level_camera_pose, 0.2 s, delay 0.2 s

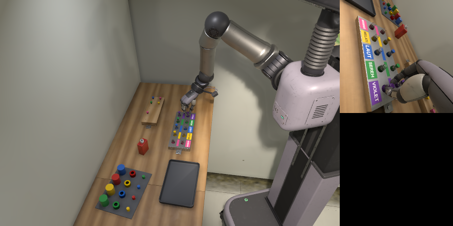R 39 844 961, -5 100 -2, -89 -5 -45, 2, tips 12 29 104, 13 50 106, 5 37 56, -8 35 51. Base. Camera 889, -4 66 75, 100 6 0
R510711490495600498411495455002t500500500i500500500m500500500r500500500 B500500500

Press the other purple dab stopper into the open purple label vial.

R510709490495600498411495455011t500494500i499505500m500500502r500499502
